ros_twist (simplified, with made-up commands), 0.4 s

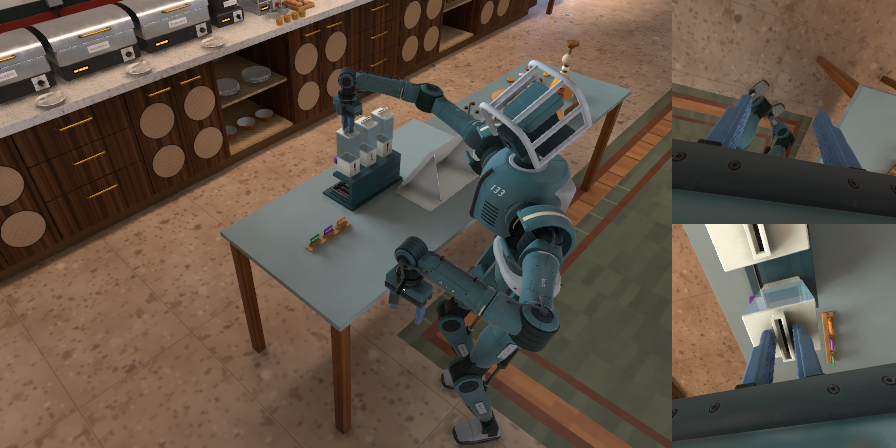R 503 -550 335, 0 0 -100, -67 74 0, 21. L 403 336 320, -1 0 -100, 71 -71 -1, 67. Base. Camera 591 1180 1362, -1 -75 -66, -100 4 -2

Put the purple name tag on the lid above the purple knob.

right_twist: {linear: {x: 0.001, y: 0.003, z: 0.030}, angular: {x: 0.00, y: 0.00, z: 0.00}}
right_gripper: {position: 0.027}
left_twist: {linear: {x: 0.000, y: 0.000, z: 0.000}, angular: {x: 0.00, y: 0.00, z: 0.00}}
left_gripper: {position: 0.067}
cmd_vel: {linear: {x: 0.000, y: 0.000}, angular: {z: 0.000}}
